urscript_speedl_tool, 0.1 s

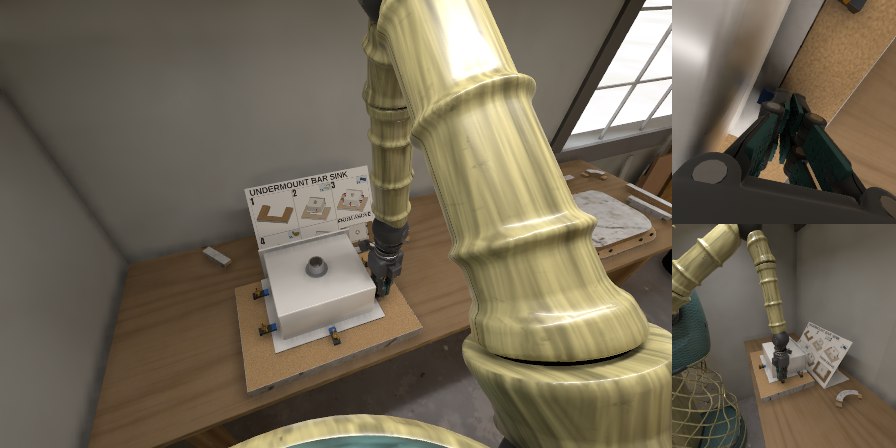R 130 690 509, 0 100 0, 86 0 52, 3. Base. Head -19 41. Camera 1610, 0 66 75, 100 0 0

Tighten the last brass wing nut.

speedl(in_tool([0.000, 0.000, 0.000, 0.02, 0.00, 2.01]), a=5)
rq_move(255)
set_base([0.000, 0.000, 0.00])
set_head([0.00, 0.00])
